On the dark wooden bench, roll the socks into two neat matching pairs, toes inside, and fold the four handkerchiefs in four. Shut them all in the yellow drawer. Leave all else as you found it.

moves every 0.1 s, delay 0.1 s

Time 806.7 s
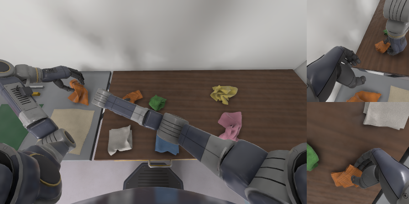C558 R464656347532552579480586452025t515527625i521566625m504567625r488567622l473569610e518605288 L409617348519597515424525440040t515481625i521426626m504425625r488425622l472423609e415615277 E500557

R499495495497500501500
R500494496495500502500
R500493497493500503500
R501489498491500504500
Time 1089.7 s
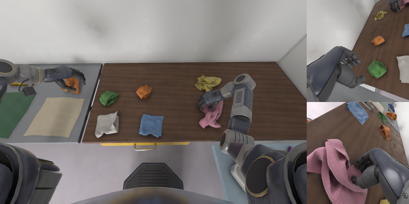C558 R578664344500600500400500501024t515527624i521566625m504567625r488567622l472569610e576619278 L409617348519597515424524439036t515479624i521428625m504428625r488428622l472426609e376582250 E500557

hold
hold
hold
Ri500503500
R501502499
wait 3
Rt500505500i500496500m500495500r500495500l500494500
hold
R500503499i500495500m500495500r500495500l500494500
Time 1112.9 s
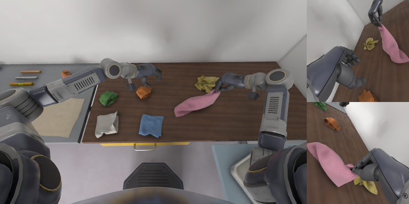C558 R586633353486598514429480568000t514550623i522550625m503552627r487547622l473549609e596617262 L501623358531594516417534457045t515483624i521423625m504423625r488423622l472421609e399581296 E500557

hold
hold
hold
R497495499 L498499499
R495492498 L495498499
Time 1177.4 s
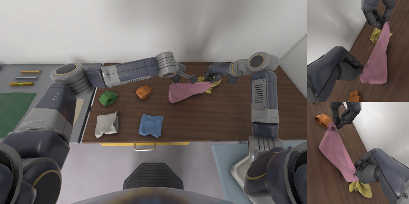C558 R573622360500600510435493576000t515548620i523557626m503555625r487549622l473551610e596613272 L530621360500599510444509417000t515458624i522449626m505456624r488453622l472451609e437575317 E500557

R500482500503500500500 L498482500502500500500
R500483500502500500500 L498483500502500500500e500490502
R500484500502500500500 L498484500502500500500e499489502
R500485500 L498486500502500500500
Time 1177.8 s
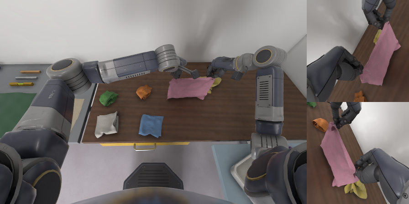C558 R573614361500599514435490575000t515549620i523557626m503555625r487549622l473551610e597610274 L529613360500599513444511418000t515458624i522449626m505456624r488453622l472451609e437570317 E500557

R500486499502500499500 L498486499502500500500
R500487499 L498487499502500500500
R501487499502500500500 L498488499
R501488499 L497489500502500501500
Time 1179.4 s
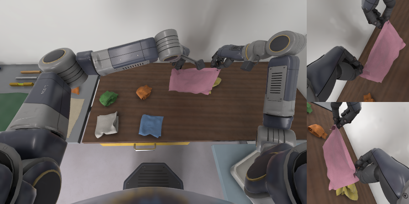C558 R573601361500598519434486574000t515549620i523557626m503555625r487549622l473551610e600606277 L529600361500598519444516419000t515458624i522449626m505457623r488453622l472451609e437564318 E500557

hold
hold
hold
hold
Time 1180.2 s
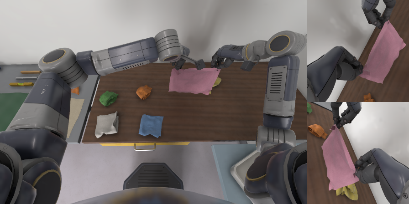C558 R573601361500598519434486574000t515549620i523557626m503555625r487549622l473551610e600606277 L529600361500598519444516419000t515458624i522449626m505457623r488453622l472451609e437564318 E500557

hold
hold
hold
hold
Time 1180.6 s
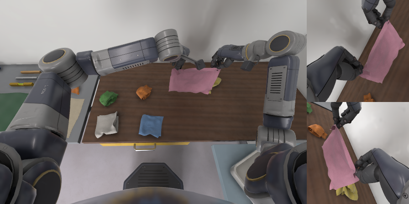C558 R573601361500598519434486574000t515549620i523557626m503555625r487549622l473551610e600606277 L529600361500598519444516419000t515458624i522449626m505457623r488453622l472451609e437564318 E500557

hold
hold
hold
hold
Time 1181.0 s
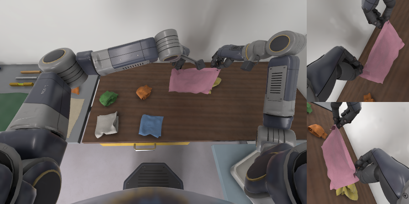C558 R573601361500598519434486574000t515549620i523557626m503555625r487549622l473551610e600606277 L529600361500598519444516419000t515458624i522449626m505457623r488453622l472451609e437564318 E500557

hold
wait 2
R501502502501501500500 L498502502
R500503505 L498505506
R500504507 L498506507501500500500
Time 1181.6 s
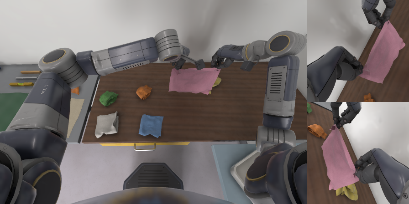C558 R573602362500598520435485574000t515549620i523557626m503555625r487549621l473551610e599606278 L529601362500598519444516419000t515458624i522449626m505457623r488453622l472451609e437565318 E500557

R500505507 L498506506
R500505506 L498506506
R500505506501500500500 L498506506
R500505506 L498506505
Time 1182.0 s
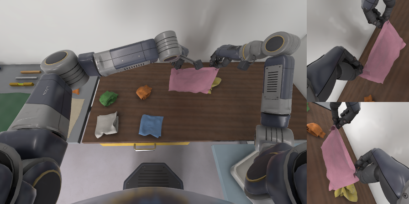C558 R573604365500598520435485574000t515549620i523557626m503555625r487549621l473551610e599606278 L529603365500598520444517419000t515458624i522449626m505457623r488453622l472451609e437566318 E500557

R500505505 L498506504501500500500
R500505504501500499500e502500500 L498507504
R500506503 L498507503
R501506502501501500500 L499507502501499500500
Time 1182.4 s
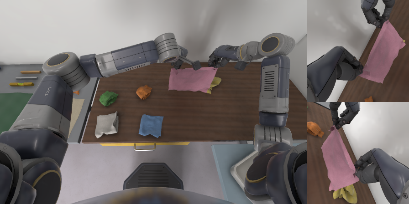C558 R573606368500598521435484574000t515549620i523557626m503555625r487549622l473551610e599606279 L529606367500598521444517419000t515458624i522449626m505457623r488453622l472451609e437568318 E500557

R500506501 L499508501
R500507499501500500500 L498509499501500500500e500501500
R500508497 L498508497
R500508494501500500500 L498507494
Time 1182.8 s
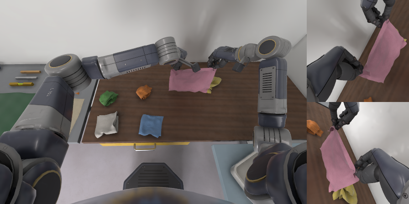C558 R573609368499598522435483574000t515549620i523557626m503555625r487549622l473551610e598608277 L529609368500598522445518419000t515458624i522449626m505457623r488453622l472451609e437568318 E500557

R500507491 L498508491501500500500
R500508488501500499500 L498509488
R501509486 L499510485501500500500
R500510484501500500500 L498510484
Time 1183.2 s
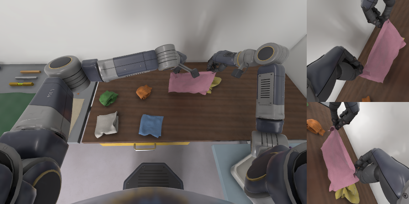C558 R573612364500597523435482574000t515549620i523557626m503555625r487549621l473551610e596612272 L529612364500597523445519419000t515458624i522449626m505457623r488453622l472451609e436571317 E500557

R500509483 L498509483501500500500
R500510483501500500500 L498510483
R501510483 L499511484501500500500
R500511484501500499500 L499511485
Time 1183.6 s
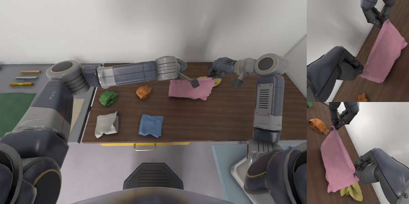C558 R573616358499597525435481574000t515549620i523557626m503555625r487549621l473551610e593617266 L529616357500597525445521419000t515458624i522449626m505457623r488453622l472451609e435575316 E500557

R500511485502500499500 L499511484501500501500e500504499
R500511485 L498511484
R501512484501500500500 L499512484501500500500
R501512483 L499513484502500500500
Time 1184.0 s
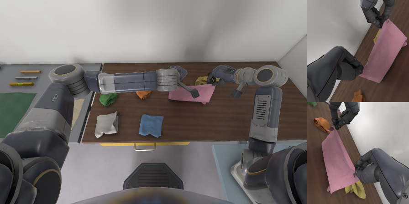C558 R573621352500596527435479573000t515549620i523557626m503555625r487549621l473551610e587623258 L529621351499597526445521419000t515457624i522449626m505457623r488453622l472451609e435578316 E500557

R500512484501500500500 L498512484
R500512484502500500500 L499512483501500500500
R500513484 L499512484501500500500
R500513484501501499500 L499513484501501500500e500506498
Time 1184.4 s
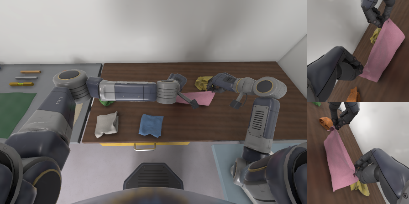C558 R573627345499596529435477573000t515549620i523557626m503555625r487549621l473551610e580627251 L529627345499596528445523420000t515457624i522449626m505457623r488453622l472451609e436582314 E500557

R500513484 L499513484501500500500
R500512484 L498513484501500500500
R501513484 L498513485
R501513485 L499513485
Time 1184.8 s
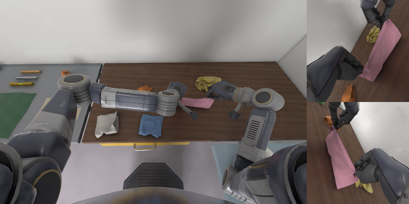C558 R573632339500596530436477573000t515549620i523557626m503555625r487549621l473551610e570631246 L529632338500595530445525420000t515457624i522449626m505457623r488453622l472451609e436586313 E500557

R500512486 L499513485
R500512486 L499513486
R501512485 L499512486e502506498
R501512486 L499512486e503505498
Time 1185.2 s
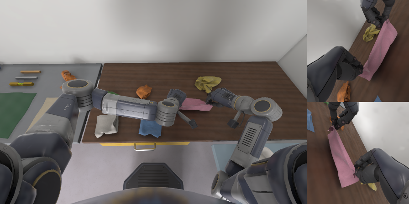C558 R573638333500596529435477573000t515549620i523557626m503555625r487549621l473551610e561632243 L530638333500595530445525420000t515457624i522449626m505457623r488453622l472451609e438589312 E500557

R500512487 L499512487
R500511487 L499512487
R500511487 L499511487
R501510488 L499510487
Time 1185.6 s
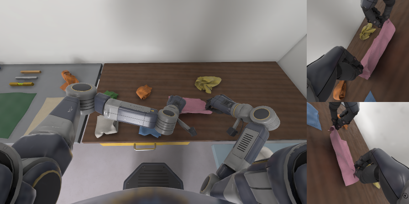C558 R573643328500596530435477573000t515549620i523557626m503555625r487549621l473551610e551633241 L530643327500595530445525420000t515457624i522449626m505457623r488453622l472451609e439593310 E500557

R501510488 L499510488
R501509489 L499509489499500500500
R500508489499500500500 L499509489498500500500
R500508490498500500500 L499508490498500500500
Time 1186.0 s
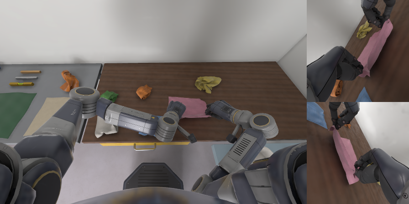C558 R573647323500596529435477573000t515549620i523557626m503555625r487549621l473551610e545632240 L530647323500596529445524420000t515457624i522449626m505457623r488453622l472451609e440596309 E500557

R500508490498500500500 L499507491498500500500e502501499
R500507491498500500500 L499507491498500501500
R501507491498500499500 L499507491498500501500
R501507492498500499500 L499507491498500500500
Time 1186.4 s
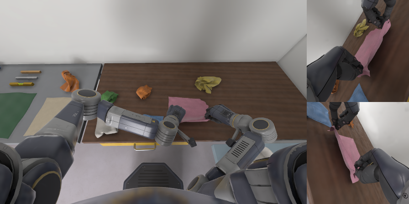C558 R574650319499596526435479573000t515549620i523557626m503555625r487549621l473551610e541632240 L530650319499597526445521419000t515457624i522449626m505457623r488453622l472451609e441597308 E500557

R500505492498500500500 L499506492498500500500
R500505493498500500500 L499506493
R501505493 L499506493498501500500
R501505493498500500500 L499505493
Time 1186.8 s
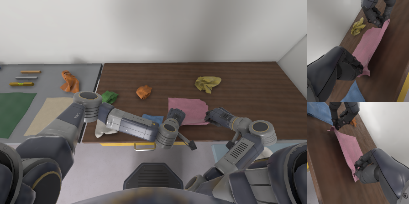C558 R574653316500597524435482574000t515549620i523557626m503555625r487549621l473551610e539631240 L530653316500597524445519419000t515457624i522449626m505457623r488453622l472451609e441599307 E500557

R500505493 L499504493499500500500
R500505494499500499500 L499505493499500500500
R500504494499500499500 L499505494498500500500
R500504494 L499504494
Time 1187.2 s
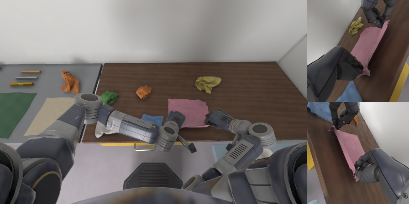C558 R574655314500598522435483574000t515549620i523557626m503555625r487549621l473551610e537631240 L530655313500598522445518419000t515457624i522449626m505457623r488453622l472451609e441600306 E500557

R500504495499500500500 L499504495
R500502496 L499503496
hold
hold
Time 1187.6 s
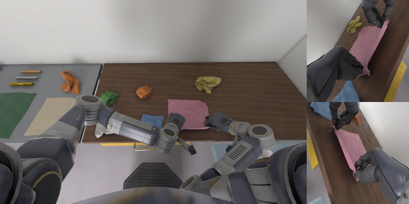C558 R574656312500598520435484574000t515549620i523557626m503555625r487549621l473551610e536631240 L530657312500598521445517418000t515457624i522449626m505457623r488453622l472451609e441601305 E500557

hold
R500501499499500500500 L499501499498500501500
R501502499498500499500 L499502498497500501500
R501503499497500499500 L499503498497500500500
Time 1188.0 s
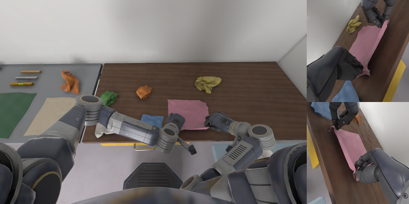C558 R574657312500598519435486575000t515549620i523557626m503555625r487549621l473551610e537631240 L530657311499598518445515418000t515457624i522449626m505457623r488453622l472451609e441601305 E500557

R500504498496500500500 L498505498497500500500e497498502
R500506498496500500500 L498506498496501500500
R501506498495500499500 L499506498495501500500
R501506497495500499500 L499506498494500500500
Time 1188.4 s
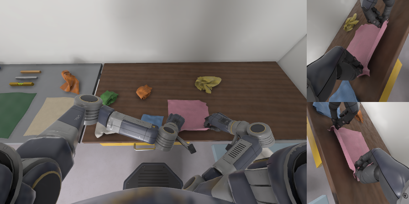C558 R574659311500599512435491575000t515549620i523557626m503555625r487549621l473551610e539631240 L530659311500599512444510418000t515457624i522448626m505457623r488453622l472451609e440601305 E500557

R501507497495500500500 L499507497494500500500
R500506498495500500500 L499506497495500500500
R500505498496500499500 L498505498496500501500
R500504498497500499500 L498504499497501501500
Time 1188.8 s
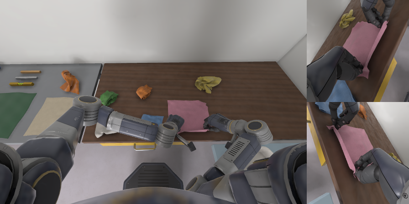C558 R574662310500600505435496576000t515549620i523557626m503555625r487549621l473551610e541632240 L530662309500600505445504417000t515457624i522448626m505457623r488453622l472451609e439601305 E500557

R501503498498500500500 L498503499497501500500
L499502499
L499501499
R501500499500500499500
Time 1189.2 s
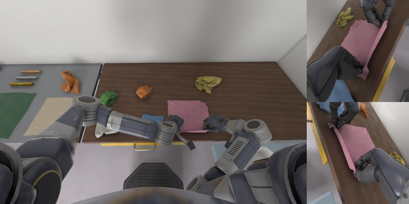C558 R574663310500600503435498576000t515549620i523557626m503555625r487549621l473551610e542632240 L530663309500600502444502417000t515457624i522448626m505457623r488453622l472451609e439602305 E500557

hold
R499499499500500500500 L499499499
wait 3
Rt505527484
R501500500t504518490i497483493m501493497r500505501l499504500 Lt504472485i497518491m500500498r499495501l499495501
R502500500t501496500i498500498m501506499r500515501l498512501 L499500499t502496496i499499499m499486502r499483501l498487501
R501500499500500499500t500475504i498514500m501513500r499526502l499520500 Lt500519500i500482499m499474502r499475500l499476501
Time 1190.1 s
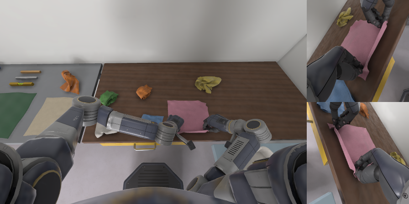C558 R574663310500600503435498576000t515549620i523557626m503556625r487552622l472554610e542632240 L530663309500600502444502417000t515457624i523447626m505456623r487450622l471448610e439602305 E500557

Rt501470504i499517499m501518500r500519500l501519500 Lt500526501i499479499m499476502r500482500l500481500
Rt500474503i499515500m500514501r501511499 L499500499t500525502i498480499r501491499
Rt500489501i500506500m500507500l501507499 Lt500511500i499491499m500491500r501495499l502493499
Rt500498500 Lt500502500i499499500
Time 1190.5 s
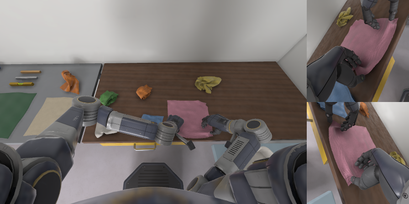C558 R574663310501600503435498576040t515519624i521574625m504574625r488574622l472575610e542632240 L529663309500600502444502417038t515481625i521425625m504430625r487429622l471427610e438602305 E500557

Lr500497500l501497499
hold
hold
hold
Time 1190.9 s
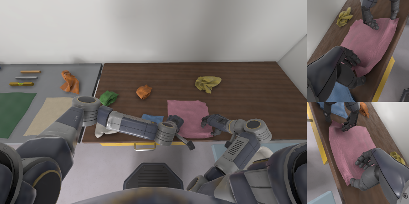C558 R574663310500600503435498576040t515519624i521575625m504575625r488575622l472577609e542632240 L530663309500600502444502417040t515481624i521426625m504426625r488425622l472423609e438602305 E500557

R500499499
L499499499
hold
R500498499 L499499499
L499499499
L499499499501499500500
R500499499 L499499499
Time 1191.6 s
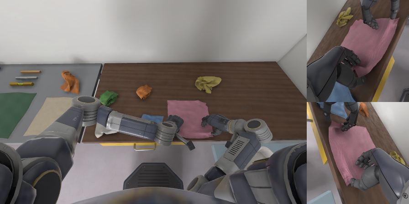C558 R574662310500600503435498576040t515519624i521575625m504575625r488575622l472577609e542632240 L529663309500600502444502417040t515481624i521426625m504426625r488425622l472423609e438602305 E500557

R500499498 L499499498
R500499498
L499499499
R500499499
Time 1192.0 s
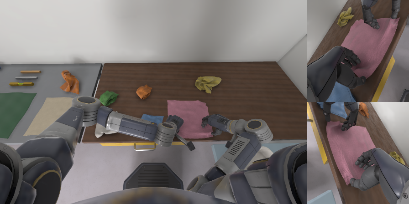C558 R575662309500600503435498576040t515519624i521575625m504575625r488575622l472577609e542632240 L529662309500600503445502417040t515481624i521426625m504426625r488425622l472423609e438602305 E500557

hold
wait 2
R499496499500502500500 L499496499
R499493499500503500500 L499493499500499500500
R499492499500504500500 L499491499500498500500
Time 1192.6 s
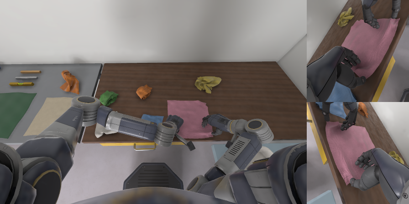C558 R575661309500600503437498577040t515519624i521575625m504575625r488575622l472577609e542632240 L529661309500600503445502416040t515481624i521426625m504426625r488425622l472423609e438601305 E500557

R500491500501505500500 L500491499500497500500
R500490500501506500500 L500490500500497500500
R500488500500506500500 L499489500500497500500
R500487501500507501500 L498487501500496499500
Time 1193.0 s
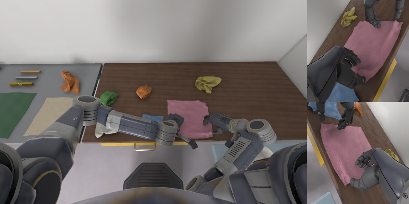C558 R575657310501600503443498582040t515519624i521575625m504575625r488575622l472577609e540632240 L529657309499600503449502414040t515481624i521426625m504426625r488425622l472423609e439601305 E500557

R500487502500508501500 L498487501500496499500e502496503
R501487502500506500500 L498486503500497500500
R501486503500503500500 L498486504
R501486506 L498486505
